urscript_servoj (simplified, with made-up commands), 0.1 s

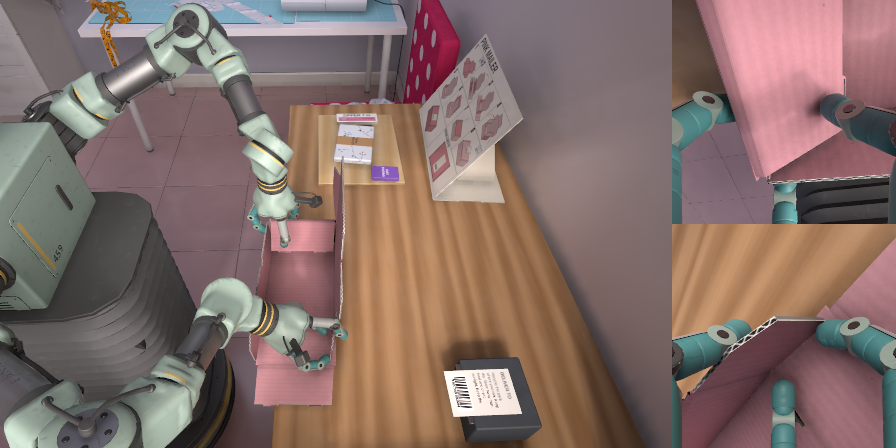R joints 101 39 -118 117 -163 73 77, 598 -170 819, 71 5 -70, -70 0 -71, 50, tips 0 -33 147, 29 17 147, -29 16 146. L joints 120 16 -129 98 -83 73 -28, 495 96 848, 0 4 -100, 31 -95 -4, 56, tips 0 36 147, 32 -19 147, -31 -17 147. Torso joints 227. Base. Camera 581 -545 1586, 5 66 -75, 100 -6 1
right: servoj([1.7550, 0.6755, -2.0542, 2.0390, -2.8375, 1.2782, 1.3520])
right: rq_move(165)
right: set_thumb([0.000, -0.033, 0.147])
right: set_index([0.029, 0.017, 0.147])
right: set_middle([-0.029, 0.016, 0.146])
left: servoj([2.0907, 0.2821, -2.2565, 1.7060, -1.4460, 1.2728, -0.4942])
left: rq_move(154)
left: set_thumb([0.000, 0.036, 0.147])
left: set_index([0.032, -0.019, 0.147])
left: set_middle([-0.031, -0.017, 0.147])
set_torso([0.227])
set_base([0.000, 0.000, 0.0000])

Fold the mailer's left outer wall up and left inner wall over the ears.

right: servoj([1.7402, 0.6623, -2.0728, 2.0294, -2.8590, 1.2918, 1.3541])
right: rq_move(141)
right: set_thumb([0.000, -0.031, 0.146])
right: set_index([0.031, 0.016, 0.147])
right: set_middle([-0.039, 0.037, 0.149])
left: servoj([2.0825, 0.2919, -2.2560, 1.7057, -1.4608, 1.2898, -0.7486])
left: rq_move(158)
left: set_thumb([0.000, 0.035, 0.147])
left: set_index([0.031, -0.017, 0.147])
left: set_middle([-0.029, -0.017, 0.147])
set_base([0.000, 0.000, 0.0001])
